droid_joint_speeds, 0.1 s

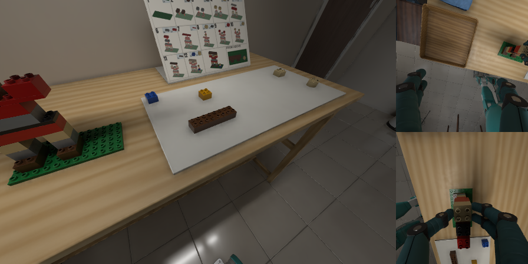R joints 113 12 -83 58 99 -85 82, 499 123 934, 1 -1 -100, 97 -23 1, 29, tips 0 -22 145, 12 24 146, -12 24 146. L joints 106 93 -67 96 -72 106 -60, 441 400 1124, 0 0 -100, 0 -100 0, 126, tips 0 75 145, 12 -74 147, -12 -74 147. Torso joints 454. Base. Head -39 46. Camera 169 -51 999, 54 -44 -72, -63 -78 0

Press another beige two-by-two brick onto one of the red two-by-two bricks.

[0.14, 0.14, -0.02, 0.13, 0.16, -0.05, 0.02, 0.73, 0.000, -0.014, 0.001, 0.000, 0.019, 0.001, 0.000, 0.019, 0.001, -0.01, -0.01, -0.01, 0.00, 0.00, -0.01, 0.00, 0.00, 0.000, 0.000, 0.000, 0.000, 0.000, 0.000, 0.000, 0.000, 0.000, 0.003, 0.000, 0.000, 0.00, 0.00, 0.00]
